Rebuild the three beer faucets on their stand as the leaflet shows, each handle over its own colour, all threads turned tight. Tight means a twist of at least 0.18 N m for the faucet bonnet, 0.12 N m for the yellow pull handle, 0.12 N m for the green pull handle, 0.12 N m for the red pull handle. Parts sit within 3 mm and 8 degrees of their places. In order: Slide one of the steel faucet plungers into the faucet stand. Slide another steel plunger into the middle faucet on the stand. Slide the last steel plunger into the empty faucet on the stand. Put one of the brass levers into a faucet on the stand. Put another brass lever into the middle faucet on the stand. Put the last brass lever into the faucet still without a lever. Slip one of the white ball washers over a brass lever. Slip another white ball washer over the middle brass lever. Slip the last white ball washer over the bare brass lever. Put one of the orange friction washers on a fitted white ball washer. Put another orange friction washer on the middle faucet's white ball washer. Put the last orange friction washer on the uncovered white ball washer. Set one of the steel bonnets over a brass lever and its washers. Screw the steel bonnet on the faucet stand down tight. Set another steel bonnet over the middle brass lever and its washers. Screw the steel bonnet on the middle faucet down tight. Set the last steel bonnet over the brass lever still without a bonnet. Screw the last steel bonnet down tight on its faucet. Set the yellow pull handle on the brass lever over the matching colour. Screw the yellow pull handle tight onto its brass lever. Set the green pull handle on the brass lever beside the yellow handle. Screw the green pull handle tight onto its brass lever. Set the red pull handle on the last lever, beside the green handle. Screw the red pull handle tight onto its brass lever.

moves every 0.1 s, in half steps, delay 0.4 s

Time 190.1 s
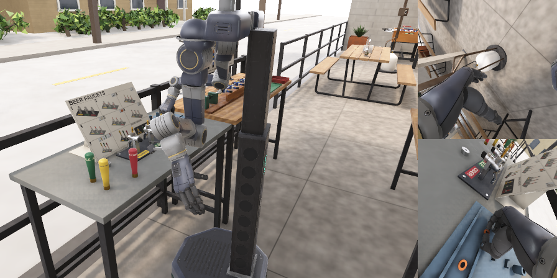C524 R445666674501600503451503413004t518532606i518558608m507543574r490540566l479539559e520597665 L498634445568569523521451584096t515512623i521394624m504394625r487393622l472396602e489617519

Rm500500497l500500498
Rm500500497r500500497l500500498
Rm500500497l500500498
hold
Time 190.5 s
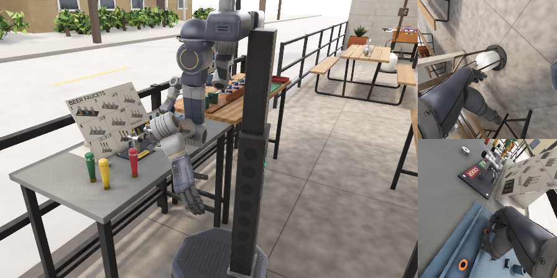C524 R445666674501600503451503413003t518533606i518559608m507543570r490540563l479539556e520597665 L498634445568569523521451584096t515512623i521394624m504394625r487393622l472396602e489617519

Rt500502499m500501498r500501498l500501499
hold
R502498500
R502496500m500500499r500502499l500501499
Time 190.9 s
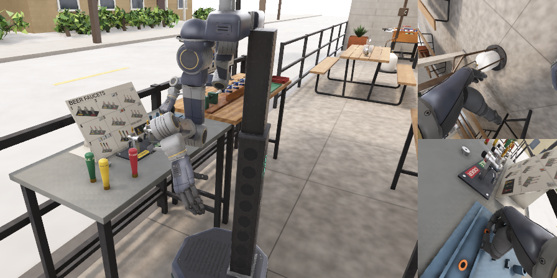C524 R445666674501600503451503413003t518533606i518559608m507543566r490540559l479540553e520597665 L498634445568569523521451584096t515512623i521394624m504394625r487393622l472396602e489617519

R502492500
R502486498
R502482496
R500478494
R499476488
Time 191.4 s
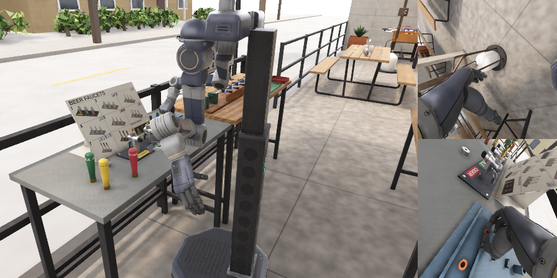C524 R445666674501600503451503413003t518533606i518559608m507544565r490542557l478541552e521597665 L497634445569569523521451584096t515512623i521394624m504394625r487393622l472396602e489617519

R493478478498500500500
R490478463
R487472453
R486468443
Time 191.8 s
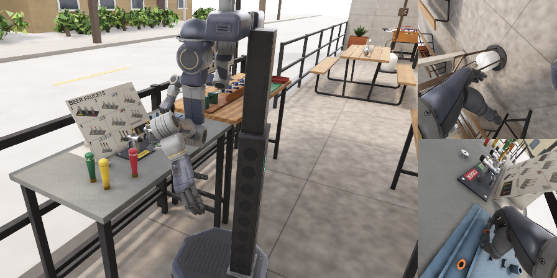C524 R445662674501600503451503413003t518533606i518559608m507544564r490542557l478542552e522597665 L498634445568569523521451584096t515512623i521394624m504394625r487393622l472396602e489617519

R482464433e502504494
R479464427
R479464427
R479464425
